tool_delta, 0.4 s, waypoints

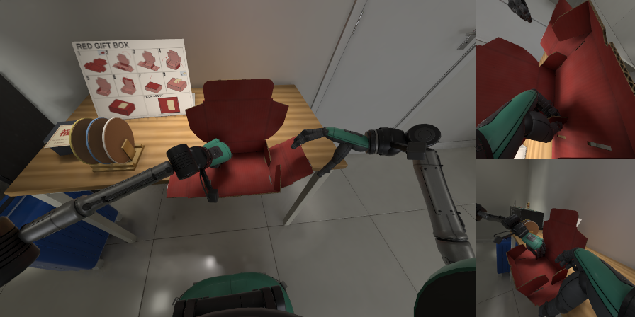R 204 353 292, -59 79 -13, -65 -38 66, 89, tips 15 -5 124, 21 98 126, 4 98 125, -13 99 122, -27 95 107. L -60 461 359, -19 89 42, -81 10 -57, 0, tips 14 -40 124, 20 -51 124, 5 -52 124, -13 -53 122, -27 -54 109. Base. Camera 1246, 2 77 63, 100 -2 0

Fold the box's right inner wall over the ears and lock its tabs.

R493465480478516523501t500499500i500501500m500501500r500502500l499503498 L502503508499501499500t507461477i499521489m500510494r501506497l501503499 B500500500
